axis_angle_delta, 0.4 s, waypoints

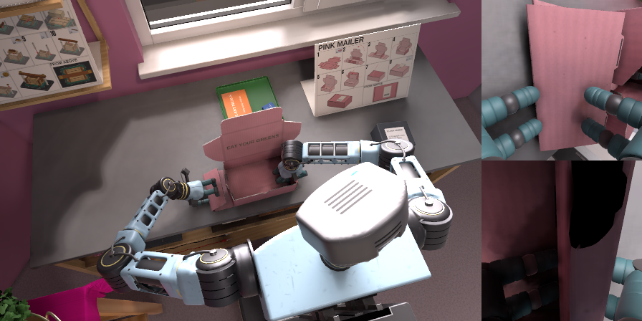R 410 -81 775, 0 -7 -100, 2 -100 7, 3, tips 19 -8 107, 19 11 109, -19 12 109, -19 -8 108. L 408 215 800, 2 -70 -72, 2 -72 70, 39, tips 19 28 112, 19 -28 112, -19 -27 112, -19 28 113. Base. Camera -6 204 1956, 41 -9 -91, -24 -97 -1

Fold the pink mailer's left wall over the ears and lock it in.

right position: -0.1 0.0 -0.7; rotation: 0.89 0.20 0.41 0.2; gripper: 0.0; thumb: 0.0 0.8 -0.6; index: 0.0 -1.4 -1.2; middle: 0.0 -1.3 -1.2; ring: 0.0 1.2 -1.0
left position: -0.4 -2.8 4.2; rotation: -1.00 -0.02 0.01 11.9; gripper: 3.8; thumb: 0.0 0.0 0.0; index: 0.0 0.0 0.0; middle: 0.0 0.0 0.0; ring: 0.0 0.1 0.1
